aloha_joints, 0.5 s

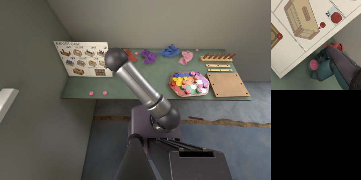R joints -48 65 -20 81 52 2 -24, 594 345 21, 0 0 -100, 96 30 0, 30, tips 15 16 125, 15 78 126, 7 44 74, -10 40 66, -21 39 60. Torso joints 704. Base. Camera 3 156 796, 41 0 -91, 0 -100 0
[-0.831, 1.131, -0.347, 1.409, 0.912, 0.042, -0.426, 0.31, 0.015, 0.016, 0.125, 0.015, 0.078, 0.126, 0.007, 0.044, 0.074, -0.010, 0.040, 0.066, -0.021, 0.039, 0.060, 0.704, 0.000, 0.000, 0.000]

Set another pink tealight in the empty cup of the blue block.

[-0.825, 1.136, -0.340, 1.405, 0.910, 0.036, -0.427, 0.23, 0.015, 0.021, 0.125, 0.015, 0.073, 0.126, 0.007, 0.044, 0.074, -0.010, 0.040, 0.066, -0.021, 0.039, 0.060, 0.704, 0.000, 0.000, 0.000]
